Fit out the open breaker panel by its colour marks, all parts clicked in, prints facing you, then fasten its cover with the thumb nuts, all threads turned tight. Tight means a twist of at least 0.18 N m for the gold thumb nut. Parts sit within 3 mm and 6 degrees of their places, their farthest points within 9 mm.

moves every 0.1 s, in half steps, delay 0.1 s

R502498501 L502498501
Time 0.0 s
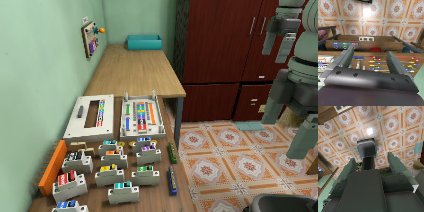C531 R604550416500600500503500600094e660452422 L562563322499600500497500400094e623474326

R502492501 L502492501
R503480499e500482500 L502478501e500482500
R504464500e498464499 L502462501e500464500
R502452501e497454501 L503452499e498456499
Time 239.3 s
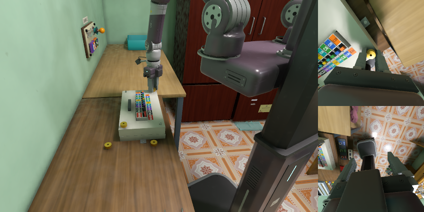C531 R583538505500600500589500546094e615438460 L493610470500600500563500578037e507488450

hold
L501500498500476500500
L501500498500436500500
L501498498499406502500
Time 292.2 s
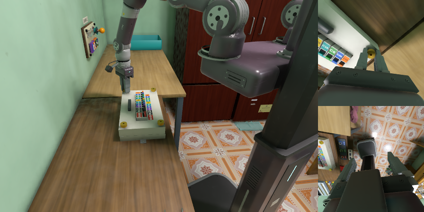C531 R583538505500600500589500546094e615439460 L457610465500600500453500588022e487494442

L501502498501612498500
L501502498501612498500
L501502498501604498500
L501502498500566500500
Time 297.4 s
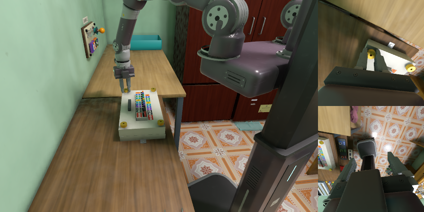C531 R583538505500600500589500546094e615439460 L457611465500600500597500524022e487495441

L501496498500602500500
L501496498501606498500
L501496498501606498500
L501496498501606498500
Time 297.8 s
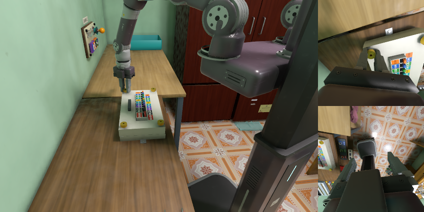C531 R583538505500600500589500546094e615439460 L457611465500600499587500450022e487495442

L501496498501606498500
L501496498501606498500
Re500500500 L501496498501606498500e494496503
L501496498501606498500
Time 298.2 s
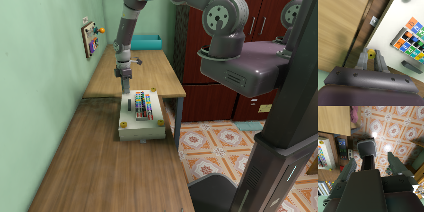C531 R583538505500600500589500546094e615439460 L457611465500600500526500404022e487495442

L501496498501606498500
L501496498501606498500
L501496498501606498500
L501496498500606500500
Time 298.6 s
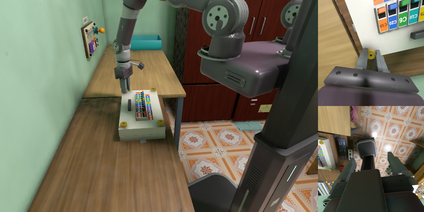C531 R583538505500600500589500546094e615439460 L457611465500600500451500413022e487495442

L501496498500606500500
L501496498501606498500
L501496498501606498500
L501496498501608498500
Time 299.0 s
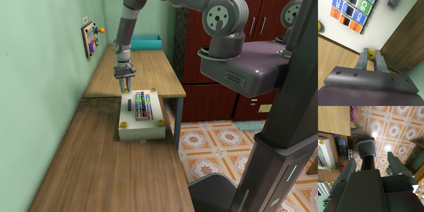C531 R583538505500600500589500546094e615439460 L457611465500600500402500483022e487495442

L501496498501606498500
L501496498501606498500
L501496498501606498500
L501496498501606498500
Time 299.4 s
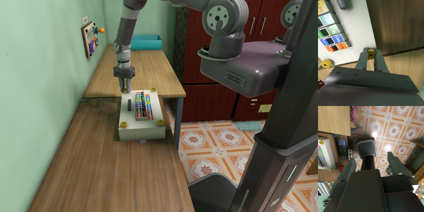C531 R583538505500600500589500546094e615439460 L457611465499600500413500549022e487495442

L501496498501606498500
L501496498501606498500
L501496498501606498500
L501496498501606498500
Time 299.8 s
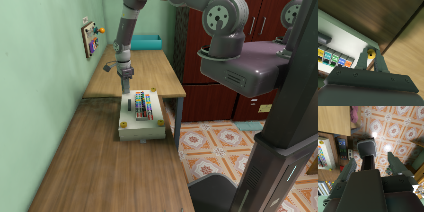C531 R583538505500600500589500546094e615439460 L457611465500600500473500596022e487495442

L501496498501606498500
L501496498501598498500
L501496498501562498500
L501496498500524500500
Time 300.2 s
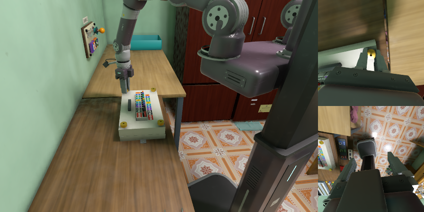C531 R583538505500600500589500546094e615439460 L457611465500600500536500593022e487495442

hold
hold
L501496498500498500515
hold
